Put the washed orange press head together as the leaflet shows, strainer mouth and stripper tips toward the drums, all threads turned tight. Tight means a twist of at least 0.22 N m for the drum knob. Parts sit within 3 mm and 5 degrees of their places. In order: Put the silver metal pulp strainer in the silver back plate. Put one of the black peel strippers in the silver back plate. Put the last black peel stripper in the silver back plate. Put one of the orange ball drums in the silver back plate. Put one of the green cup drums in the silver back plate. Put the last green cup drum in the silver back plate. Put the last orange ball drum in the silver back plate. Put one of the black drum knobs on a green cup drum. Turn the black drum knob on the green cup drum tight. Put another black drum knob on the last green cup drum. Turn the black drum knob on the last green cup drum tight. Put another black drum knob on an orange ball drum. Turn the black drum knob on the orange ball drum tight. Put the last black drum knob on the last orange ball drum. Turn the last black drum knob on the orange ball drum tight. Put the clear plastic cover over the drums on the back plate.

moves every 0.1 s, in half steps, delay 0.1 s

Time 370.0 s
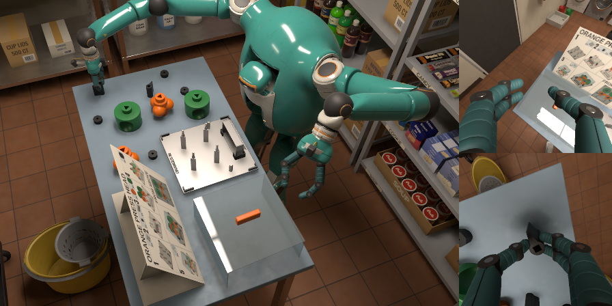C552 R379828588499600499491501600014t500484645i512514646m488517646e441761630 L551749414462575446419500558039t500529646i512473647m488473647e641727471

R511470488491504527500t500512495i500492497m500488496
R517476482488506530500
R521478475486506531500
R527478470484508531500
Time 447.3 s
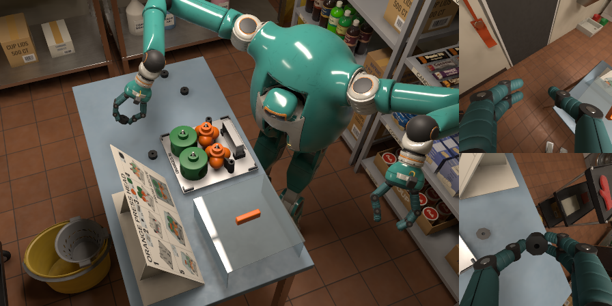C552 R419796515452581467413451506026t500479645i512522646m488522647e448740609 L608749392477575438406500534039t500529646i512473647m488473647e680727470

B499508487
B498516474
B498523462
B498528454
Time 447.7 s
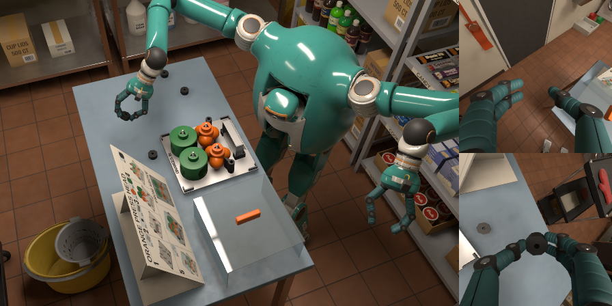C552 R421796521451581469413451510026t500479645i512522646m488522647e454740612 L603749388474575439408500539039t500529646i512473647m488473647e679727465

B499531450
B499531451
B498528455
Rm500486495 B498522463
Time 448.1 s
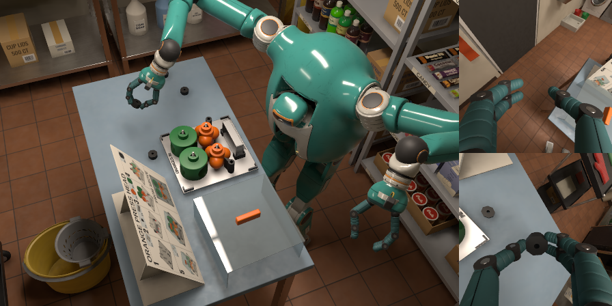C552 R429796535446581477416451523026t500479645i512522646m488522647e474740621 L589749377466575443415500552039t500529646i512473647m488473647e676727443

B499515475
R497502503 B500507488
hold
hold
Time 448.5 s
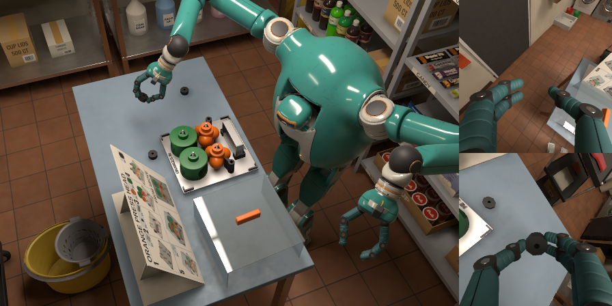C552 R433796542445581480418451528026t500479645i512522646m488521646e485740625 L583749373462575446418500558039t500529646i512473647m488473647e672727431

hold
hold
hold
hold
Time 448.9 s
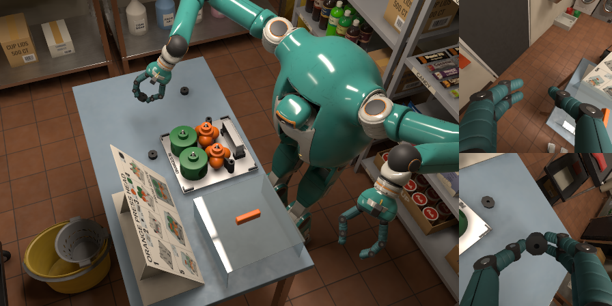C552 R433796542445581480417451528026t500479645i512522646m488521646e485740625 L583749374462575446418500557039t500529646i512473647m488473647e672727431

hold
hold
hold
R523500483504498493500
R546502465508494486500
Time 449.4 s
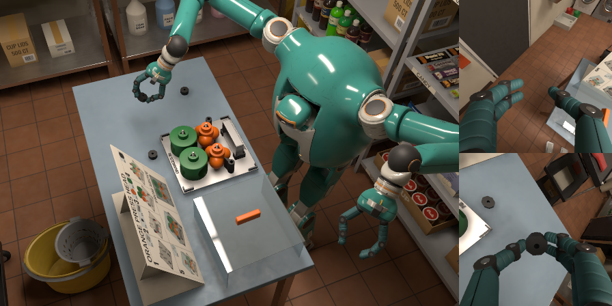C552 R433796542446582481417451528026t500479645i512522646m488521646e485740625 L583749373462575446418500557039t500529646i512473647m488473647e672727431

R568504447509488480500
R582506439510486478500
R587508436512484476500
R585510437513482472500
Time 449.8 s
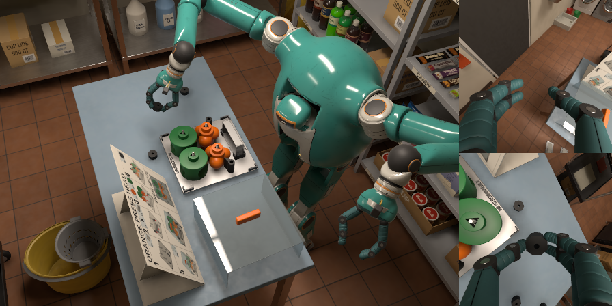C552 R449797530460590483409463517026t500479645i512522646m488521646e480742616 L583749373462575446418500557039t500529646i512473647m488473647e672727431

R575512443514484471500e474504427
R563514450516488469500e478504428
R547518461518490470500
R534520472518492470500
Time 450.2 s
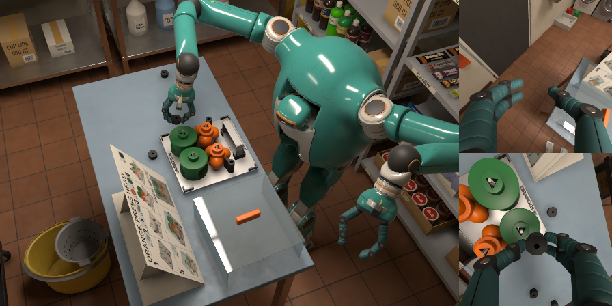C552 R465800518483598490402483504026t500479645i512522646m488521646e474743601 L583749373462575446418500557039t500529646i512473647m488473647e672727431

R521522483515496475500
R509518490511498482500
R503512497505500489500
R502504501501500496500
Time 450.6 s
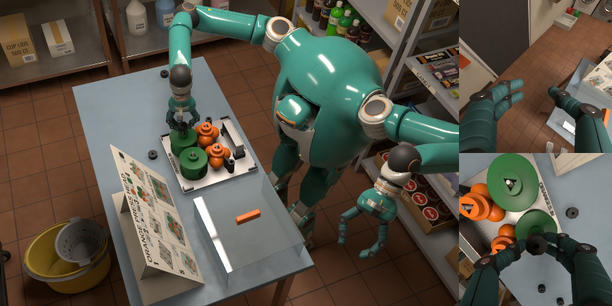C552 R469804515499600500400499499026t500479645i512522646m488521646e472746590 L583749373462575446418500557039t500529646i512473647m488473647e672727431

R500500500
hold
hold
R498504501
R497508503500502500500
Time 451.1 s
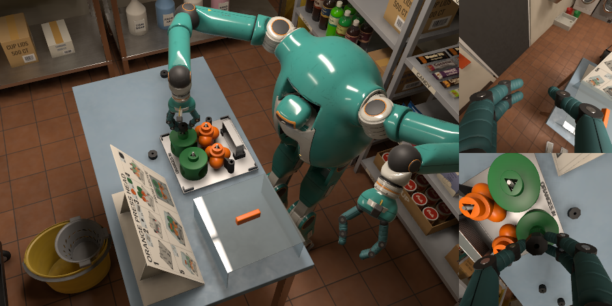C552 R469805515500600500400500500026t500479645i512522646m488521646e472747589 L583749373462575446418500557039t500529646i512473647m488473647e672727431

R497510505
R497510503499502502500
R498512501
R500512500
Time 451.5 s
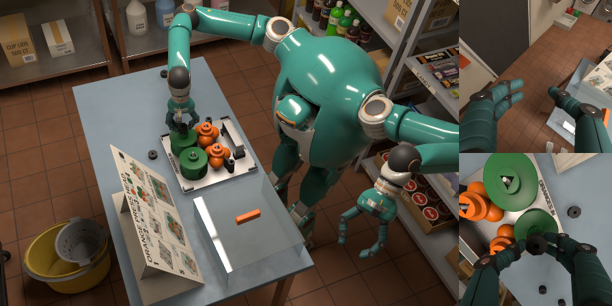C552 R468807516499600500400499501026t500479645i512522646m488521646e472747590 L583749373462575446418500557039t500529646i512473647m488473647e672727431

R500510500
R500510500
R499512502
R499516502
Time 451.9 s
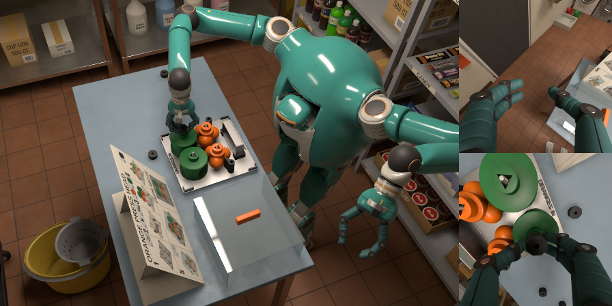C552 R468808515499600499400499501025t500479645i512522646m488521646e472748590 L583749373462575446418500557039t500529646i512473647m488473647e672727431

R500500500
R499498502
hold
hold
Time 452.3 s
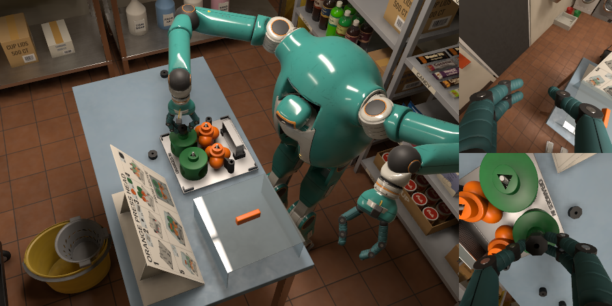C552 R468808515499600500400499501025t500479645i512522646m488521646e471748590 L583749373462575446418500557039t500529646i512473647m488473647e672727431

hold
hold
hold
R499496502
R499494502
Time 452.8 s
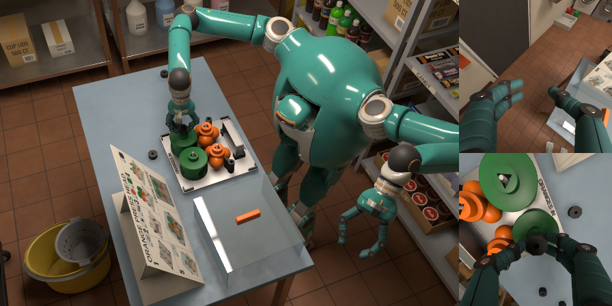C552 R468808516499600500400499501025t500479645i512522646m488521646e472748590 L583749373462575446418500557039t500529646i512473647m488473647e672727431

R499498502499502498500
R499504502 L500500500
R499508502
R502510501t500515495i500487496
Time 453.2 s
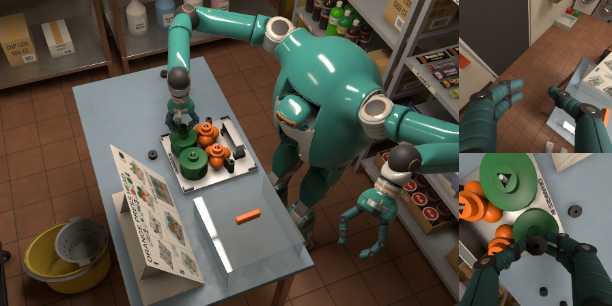C552 R468808516500600499400500502025t500479645i512522646m488521646e472748591 L583749373462575446418500557039t500529646i512473647m488473647e672727431

R502512501
R500512500
R499510502
R499508502
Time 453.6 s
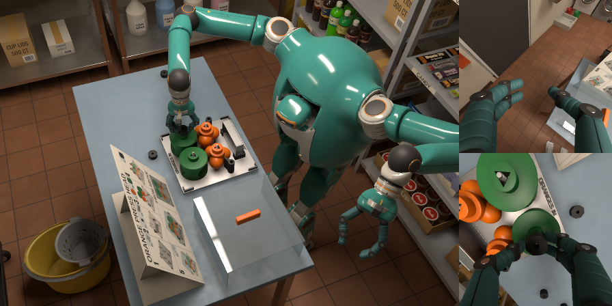C552 R468810516500600499400500502026t500479645i512521646m488521646e472749591 L583749373462575446418500557039t500529646i512473647m488473647e672727431

hold
hold
hold
R500500500500500500500
hold
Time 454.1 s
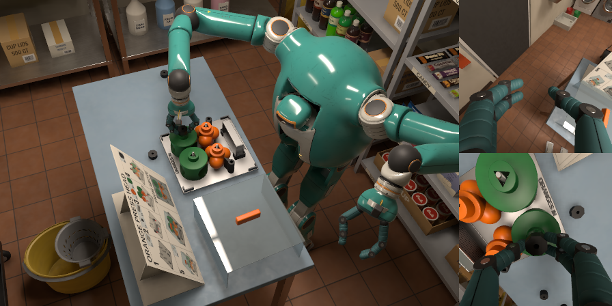C552 R468810516500600499400500502025t500479645i512521646m488521646e472749591 L583749373462575446418500557039t500529646i512473647m488473647e672727431

hold
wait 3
R499500502502502499500t500513496i500489497m500489497
R499500502502504499500t500506499i500495499m500495499
R499502502500502500500t500499500i500501500m500501500
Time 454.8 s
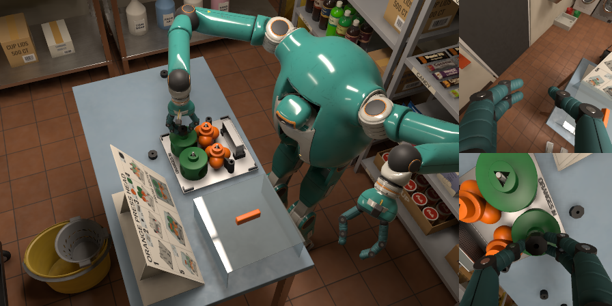C552 R468810516500600499400500502026t500478645i512521646m488521646e471749591 L583749373462575446418500557039t500529646i512473647m488473647e672727431

R499502502500498500500t500498500i500502500m500502500
R500500500t500497500i500503500m500503500
R501498498t500497500i500504500m500504500
R499494498502500501500t500495500i500505500m500506500
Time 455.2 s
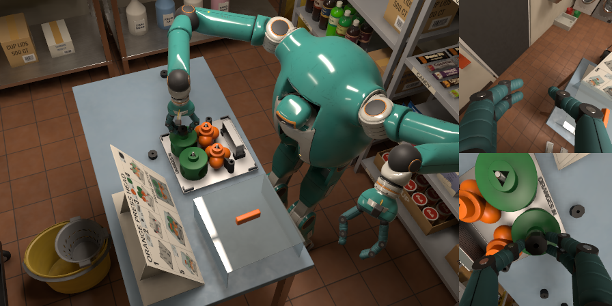C552 R468810516501600500400501502031t500476646i512524646m488523646e471749591 L583749373462575446418500557039t500529646i512473647m488473647e672727431

R497494497m500504500
R499496498i500502500
hold
hold
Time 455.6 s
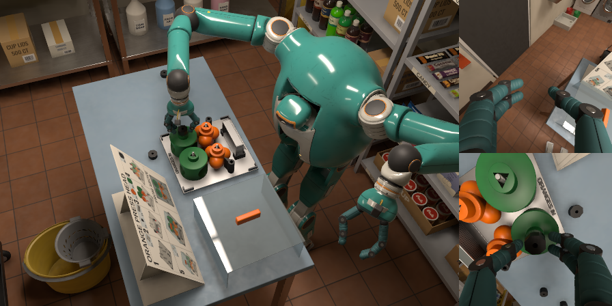C552 R468809516500600501400500502040t500471646i512528646m488528646e471749590 L583749373462575446418500557039t500529646i512473647m488473647e672727431

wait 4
R501498498
hold
R500500500
hold
Rt500505499i500496500m500496500
R500500500500502500500t500506499
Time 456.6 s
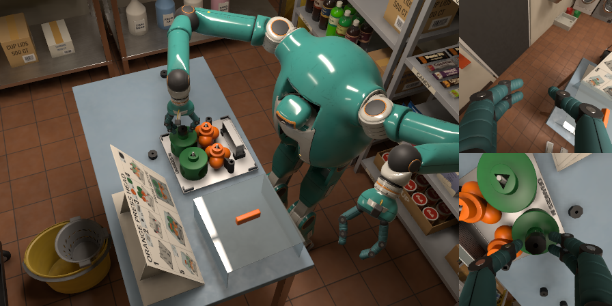C552 R468809515500600500400500502040t500471646i512528646m488528646e471749590 L583749373462575446418500557039t500529646i512473647m488473647e672727431

R500500500500504500500t500505500i500496500m500496500
R500500500500506500500t500504500i500496500m500496500
R500500500500506500500t500499500i500496500m500496500
R500500500500506500500i500496500m500496500
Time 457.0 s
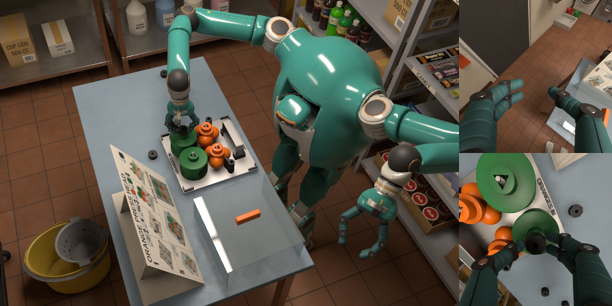C552 R468809516500600500400500505031t500476646i512524646m488524646e471749590 L583749373462575446418500557039t500529646i512473647m488473647e672727431

R500500500500508500500t500503500i500499500m500499500
R500500500500518500500t500507498i500498499m500497499
R500500500500534500500i500498499m500496499
R500500500502566501500t500507498i500497499
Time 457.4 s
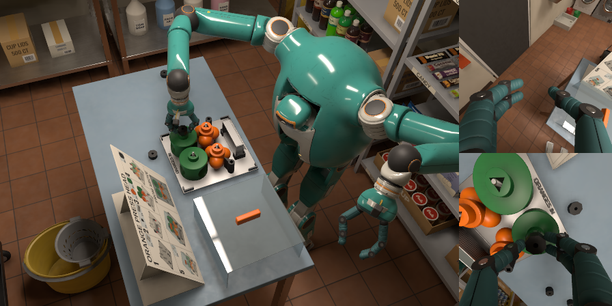C552 R468809516501600500401500513029t500476646i512522646m488523647e471749590 L583749373462575446418500557039t500529646i512473647m488473647e672727431

R498500499501596502500t500507498i500495499m500494498
R499500498501608502500t500508498m500493498
R498500499501610502500i500494499e501490498
R500500500501610502500t500509497i500494498m500493498
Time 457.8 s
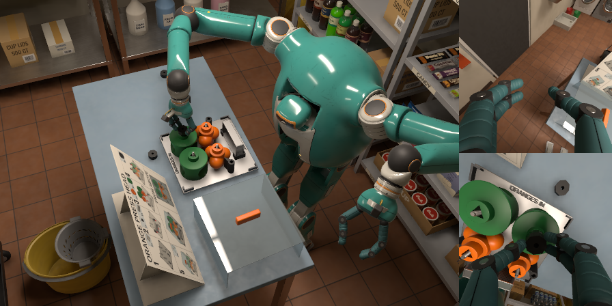C552 R468809515500600501428500569027t500477645i512521646m488522646e471749589 L583749373462575446418500557039t500529646i512473647m488473647e672727431

R500500500499612502500t500510497i500493498m500491498
R501500498499612502500t500511497i500492498
R501500498501610502500t500510497m500491497
R501500498502610501500m500490497
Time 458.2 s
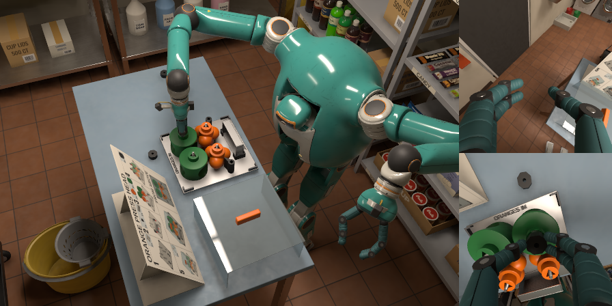C552 R468809515500600500502500600027t500478645i512521646m488523647e472747590 L583749374462575446418500557039t500529646i512473647m488473647e672727431

R501500498499610502500t500511497i500490497m500489497e502490499
R501500498499610502500
R501500498501610502500
R501500498502610501500t500511496
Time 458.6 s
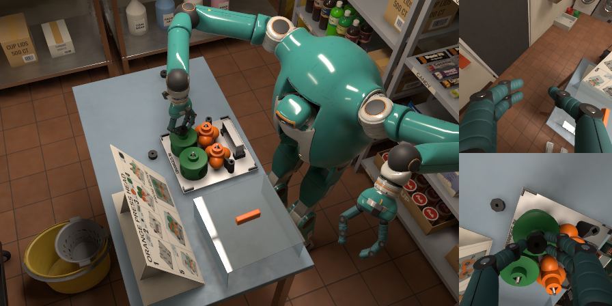C552 R467809516500600501574500567026t500479645i512522646m488522647e472746590 L583749374462575446418500557039t500529646i512473647m488473647e672727431

R501500498499610502500
R501500498499612502500e500490500
R501500496501612502500
R501500496501610502500
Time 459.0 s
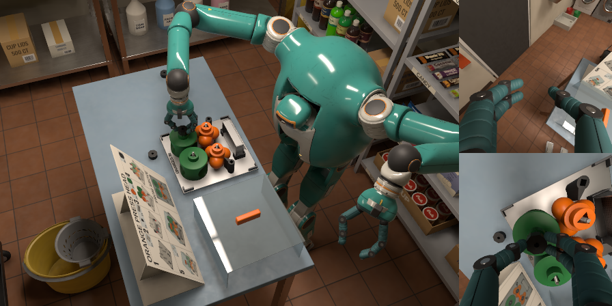C552 R468809516500600501600500491026t500479645i512521646m488522647e472745590 L583749374462575446418500557039t500529646i512473647m488473647e672727431

R499500496499610502500
R499500496499610502500
R499500496501604502500
R499500496501566502500
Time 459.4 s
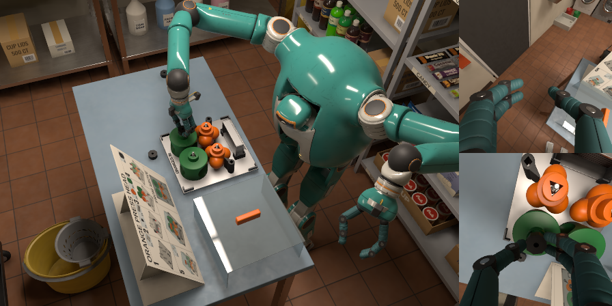C552 R468809516501600501561500421026t500478645i512521646m488521646e472744590 L583749374462575446418500557039t500529646i512473647m488473647e672727431

R497500497
hold
R497500497498500499500
Re502492499
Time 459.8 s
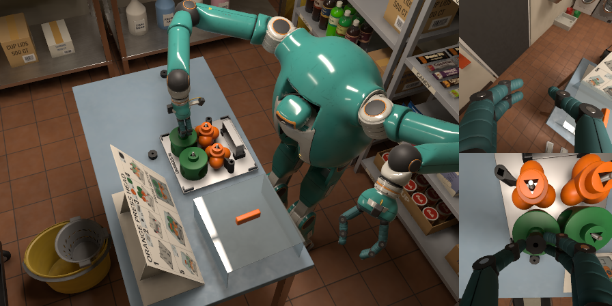C552 R468809516501600501536501407026t500477645i512520646m488521646e472743589 L583749374462575446418500557039t500529646i512473647m488473647e672727431

hold
hold
R500500500500500500500
hold
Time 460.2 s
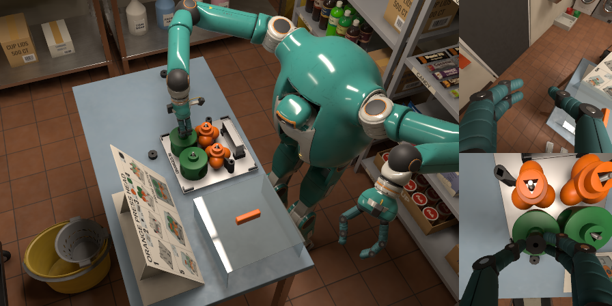C552 R468809516501600501535500406026t500477645i512520646m488521646e472742589 L583749374462575446418500557039t500529646i512473647m488473647e672727431

hold
hold
R499500498500502500500t500511497i500493498m500493498
R497500497t500505499i500497499m500497499
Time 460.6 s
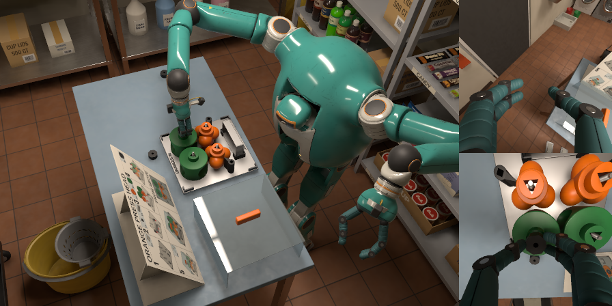C552 R468809516501600501535500406026t500477645i512520646m488521646e472742590 L583749373462575446418500557039t500529646i512473647m488473647e672727431

R497500497499500502500t500499500i500501500m500501500
R497502497499496502500t500498500i500502500m500502500
R496502499500488500500t500497500i500503500m500503500
R498502499501474498500t500497500i500504500m500504500
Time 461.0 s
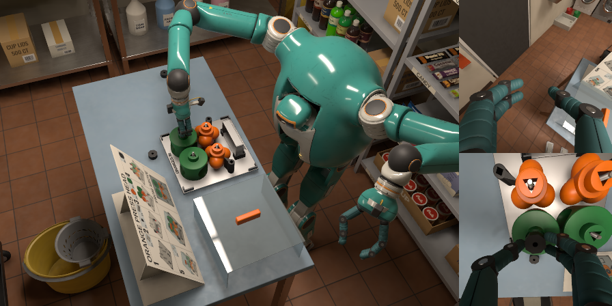C552 R468809516500600500537500407031t500475646i512522646m488522646e472742589 L583749374462575446418500557039t500529646i512473647m488473647e672727431

R500500500501440498500t500496500i500506500m500505500
R500500500500408500500m500504500
R498500499498392499500m500503500
R500500500499388498500
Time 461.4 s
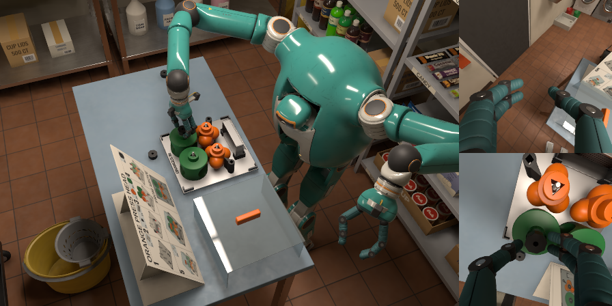C552 R468809516500600501578500437040t500471646i512528646m488527646e472743589 L583749373462575446418500557039t500529646i512473647m488473647e672727431

R500500500499388498500
R501500498499388498500e501500498
R501500498501388498500
R501500498500390500500
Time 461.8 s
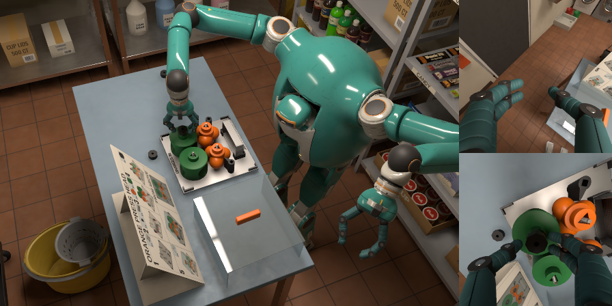C552 R468809515501600501599499515041t500470646i512529646m488528646e472745589 L583749374462575446418500557039t500529646i512473647m488473647e672727431

R500502500499390498500
R500500500499388498500
R500500500499388498500
R500500500499388498500
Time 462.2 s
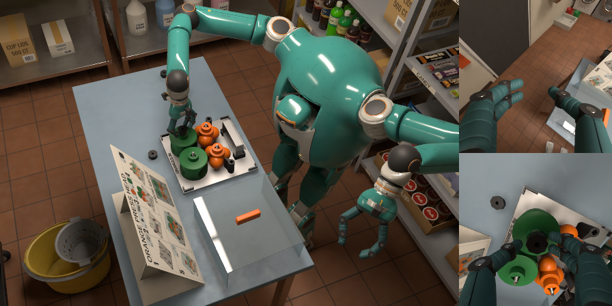C552 R468809515501600501555499583041t500470646i512529646m488528647e472746589 L583749373462575446418500557039t500529646i512473647m488473647e672727431

R500500500499390498500e500500500
R502500499498388499500
R502498499498388499500
R502500501501388498500
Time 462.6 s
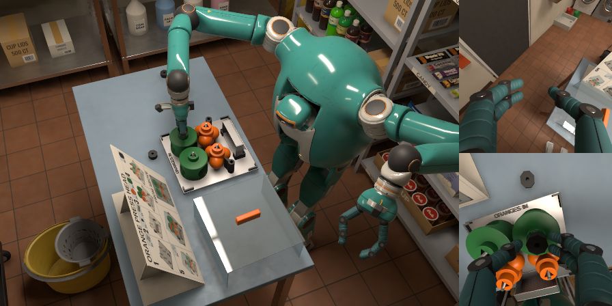C552 R468809515500600500476500597041t500470646i512529646m488528647e472747589 L583749373462575446418500557039t500529646i512473647m488473647e672727431

R499500502501388498500
R500500500499390498500
R500500500499388498500e499500502
R499502502499388498500
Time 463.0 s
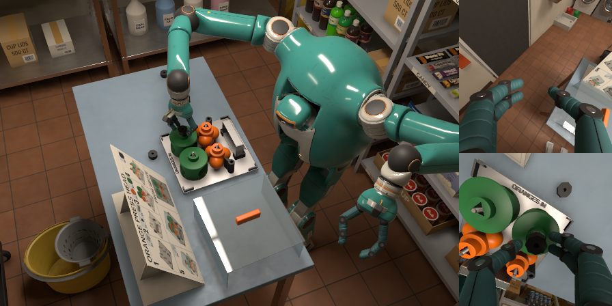C552 R468809515500600501412500547041t500470646i512529646m488528647e471749589 L583749373462575446418500557039t500529646i512473647m488473647e672727431

R499500502499390498500
R500498500499388498500
R500500500499388498500
R500500500498388499500
